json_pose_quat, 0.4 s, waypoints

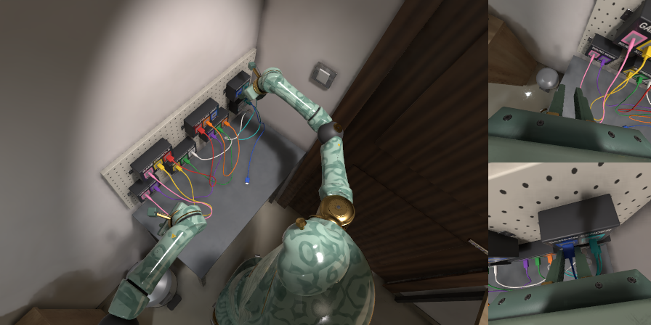R 599 -529 1137, 55 -2 -83, -5 -100 -1, 20. L 473 82 1153, 49 9 -87, 17 -99 0, 19. Base. Camera 198 195 2103, 19 -42 -89, -80 -58 11
{"right": {"position": [0.599, -0.529, 1.137], "rotation": [0.004, 0.957, -0.023, 0.290], "gripper": 0.020}, "left": {"position": [0.473, 0.082, 1.153], "rotation": [0.023, -0.963, -0.083, -0.256], "gripper": 0.019}, "base": [0.000, 0.000, 0.000]}

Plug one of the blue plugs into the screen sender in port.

{"right": {"position": [0.611, -0.529, 1.137], "rotation": [-0.009, 0.960, -0.035, 0.279], "gripper": 0.000}, "left": {"position": [0.477, 0.082, 1.152], "rotation": [0.024, -0.963, -0.083, -0.254]}}
